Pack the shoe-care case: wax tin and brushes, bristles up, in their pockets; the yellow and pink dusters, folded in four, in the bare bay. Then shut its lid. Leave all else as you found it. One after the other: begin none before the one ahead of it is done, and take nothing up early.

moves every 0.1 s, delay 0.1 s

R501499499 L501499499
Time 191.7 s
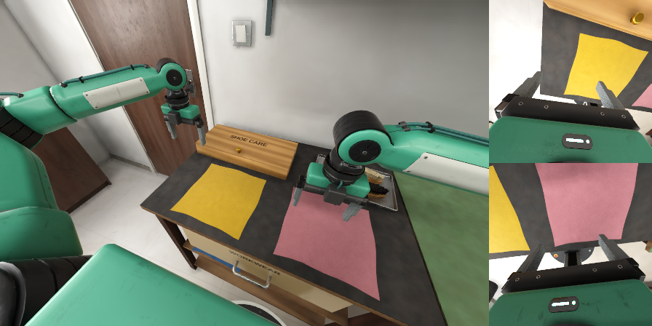C542 R548592310500600500593500464110e633551279 L447585376500600500594500466110e372542325

B500500496
B501501485
B502503471
R501500499 B503505458
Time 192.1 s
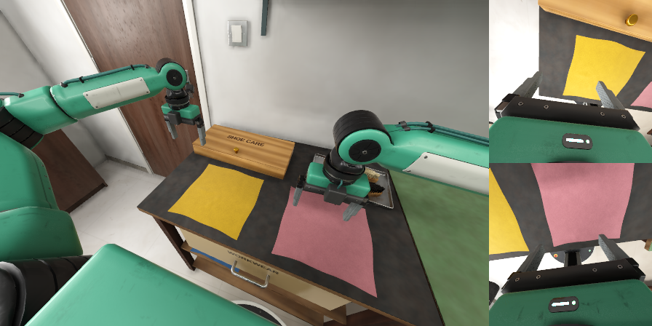C542 R548592310500600500593500464110e633551279 L448585376500600500594500466110e372542325

B504506447
B505506438
L500498498 B505507430
L501498498 B505507427
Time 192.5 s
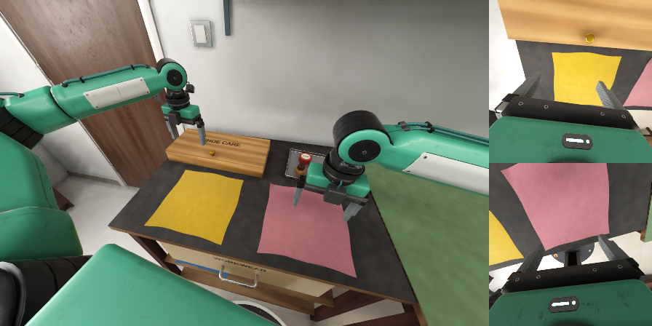C542 R548592310500600500593500464110e633551279 L448585376500600500594500466110e372542325

B505507428
B505507430
B504506436
B504505444
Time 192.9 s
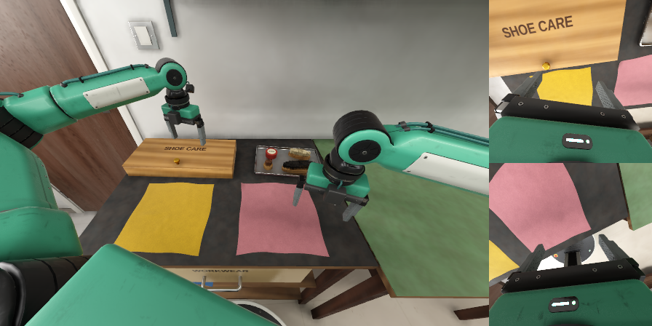C542 R548592310500600500593500464110e633551279 L447585376500600500594500466110e372542325

B503504457
B502504469
B501502483
hold
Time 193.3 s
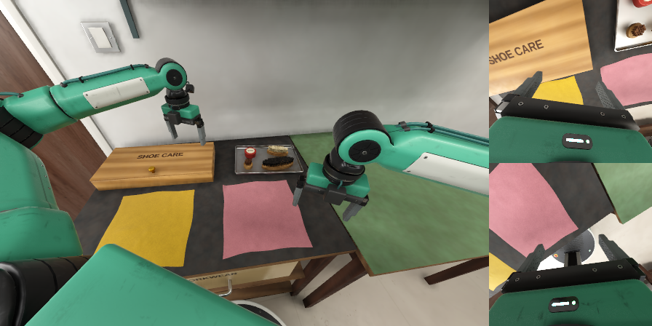C542 R548592310500600500593500464110e633551279 L447585376500600500594500466110e372542325

hold
hold
hold
R507499496500492500460 L486502491506495499460
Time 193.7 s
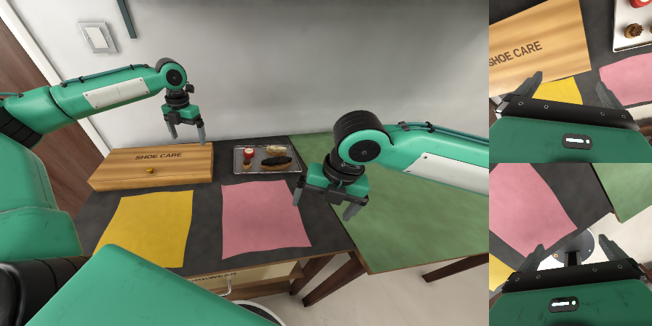C542 R548592310500600500593500464110e633551279 L447585376500600500594500466110e372542325

R514499494500485500460 L470506484512490499460
R516499492500482500460 L463506479515487498460
R516499492500482500473 L464506480514487498470
R517500493500482500500 L465507481514488499500
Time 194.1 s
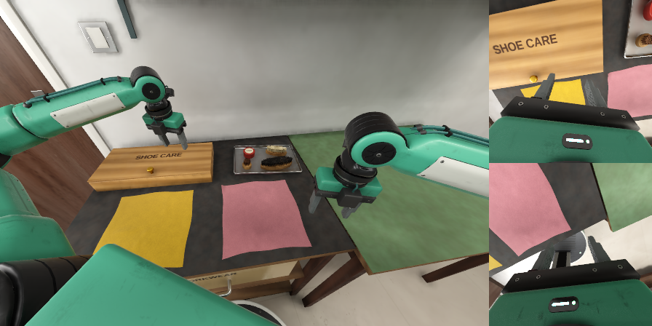C542 R554592307500600500599500489060e638553274 L433588369501598520599503483050e357551308

R517500494500482500500 L465507482514488499500
R517500494500483500500 L465506481514488498500
R517499493500483500500 L464507482514488498500
R517499493500482500500 L467512486513488499500
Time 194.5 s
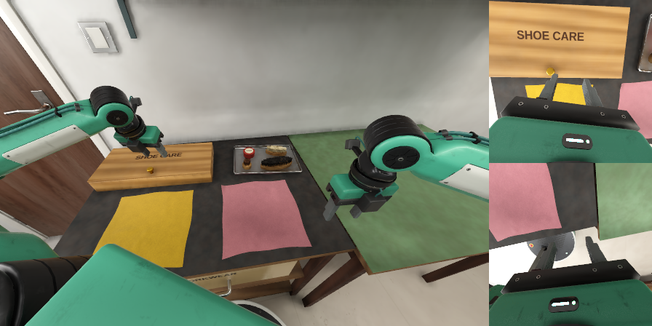C542 R561592305500600500599500516060e643555267 L417591361497591541600502502050e347562285

R517499493500482500500 L473517492511490499500e491521459
R517500494500482500500 L483521500506494499500e496514476
R516500494500483500500 L492520505502498500500
R512500495500488500500 L497514504
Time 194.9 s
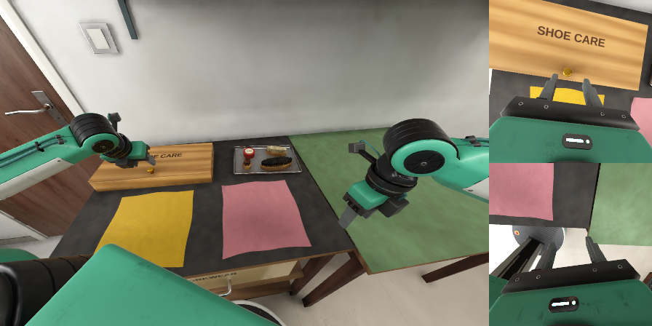C542 R568593303500600500591500542060e648557260 L409600361494587549599500512050e344568274

R507499497500493500500 L500504502
L500500500
R501500498
hold
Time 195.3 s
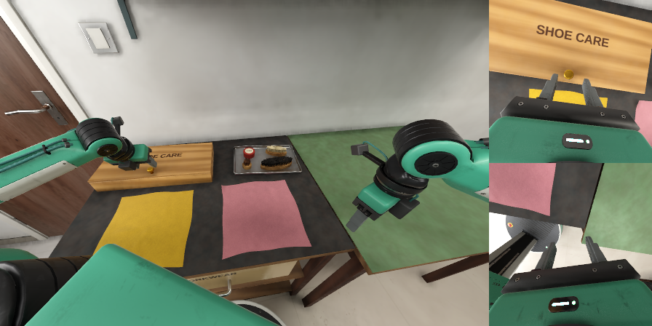C542 R570593302500600500588500547060e648557258 L409602361494587549599500512050e344568274

hold
R500499499
hold
L501498498
R501498498
L501498498
hold
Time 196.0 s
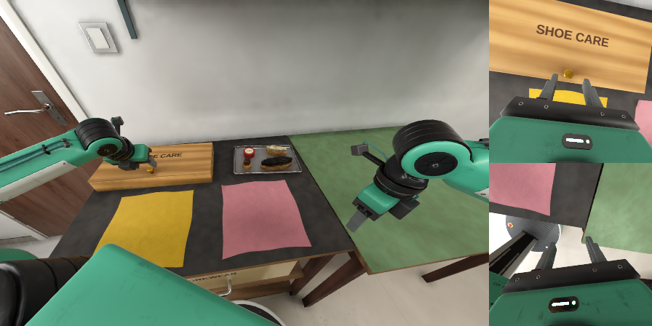C542 R570592302500600500588500547060e648557258 L409602361494587549599500512050e344568274

hold
hold
L498512506
L496524513
